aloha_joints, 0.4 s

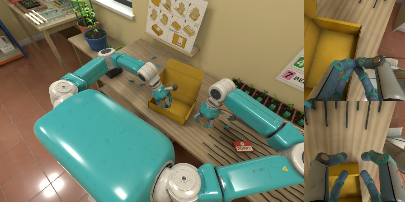R joints 94 72 -72 122 105 -89 -62, 393 -232 130, 0 0 -100, -68 73 0, 40, tips 0 -27 123, 26 0 123, 0 26 123, -26 0 123. L joints 83 34 -58 119 -104 74 -18, 371 -47 122, 14 -53 -84, -51 -76 39, 8, tips 0 11 120, 4 0 122, 0 -10 120, -8 0 121. Torso joints 312. Base. Camera -51 -229 733, 51 34 -79, 59 -81 3
[1.445, 0.586, -1.006, 2.083, -1.816, 1.294, -0.313, 0.07, 0.000, 0.011, 0.120, 0.004, 0.000, 0.122, 0.000, -0.010, 0.120, -0.008, 0.000, 0.121, 1.645, 1.250, -1.251, 2.133, 1.827, -1.551, -1.076, 0.32, 0.000, -0.027, 0.123, 0.026, 0.000, 0.123, 0.000, 0.026, 0.123, -0.026, 0.000, 0.123, 0.312, 0.000, 0.000, 0.000]

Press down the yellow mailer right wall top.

[1.444, 0.586, -1.006, 2.084, -1.815, 1.294, -0.313, 0.00, 0.000, -0.002, 0.111, -0.018, 0.000, 0.104, 0.000, 0.009, 0.105, 0.012, 0.000, 0.105, 1.645, 1.250, -1.252, 2.133, 1.827, -1.551, -1.076, 0.32, 0.000, -0.027, 0.123, 0.026, 0.000, 0.123, 0.000, 0.027, 0.123, -0.026, 0.000, 0.123, 0.312, 0.000, 0.000, 0.000]
